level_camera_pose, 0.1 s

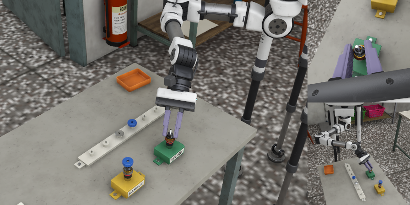R 79 830 909, -15 67 -72, -98 0 21, 20. Base. Camera 909, 2 62 78, 100 -4 0
R520707477485567428402500521020 B500500500

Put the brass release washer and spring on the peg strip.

R520706477485567428402500521000
